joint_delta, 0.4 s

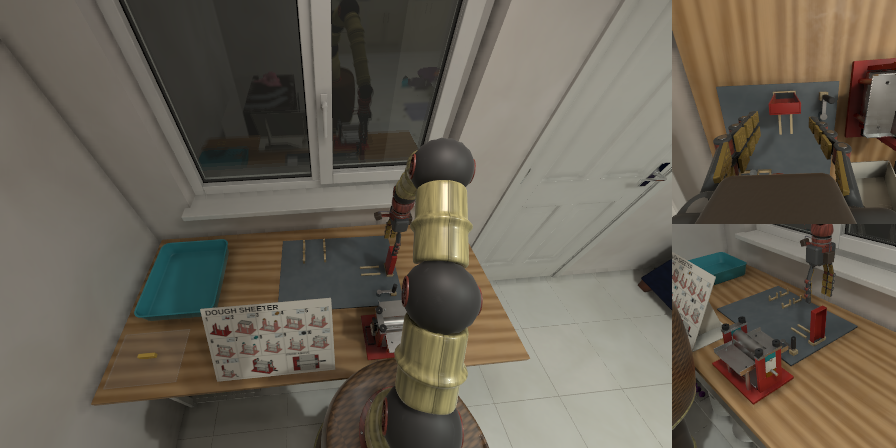R joints 35 40 16 86 1 38 77, 557 -371 209, 0 1 -100, -92 39 0, 80. Torso joints 380. Base. Camera 51 149 1090, 60 -31 -74, -46 -89 0

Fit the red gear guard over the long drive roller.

R500506504498500489501500 B500500500
